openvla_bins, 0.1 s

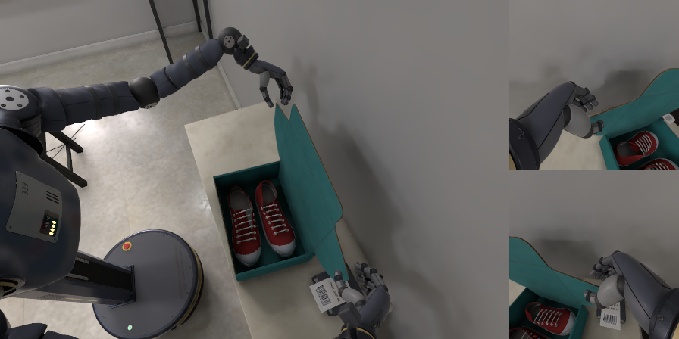R 207 226 582, -18 -27 95, 97 -23 12, 31, tips 15 24 124, 21 70 125, 4 71 125, -12 71 122, -28 73 110. L 71 -208 819, 19 94 27, -97 23 -12, 31, tips 15 -25 124, 21 -71 125, 4 -70 125, -12 -71 122, -27 -73 109. Base. Camera 950, 0 -48 -88

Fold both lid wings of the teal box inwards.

126 125 137 128 128 128 62 128 133 127 128 125 128 128 127 128 128 126 128 128 126 128 130 137 131 128 127 127 63 128 123 127 128 130 128 128 128 128 128 130 128 128 129 128 128 128 128
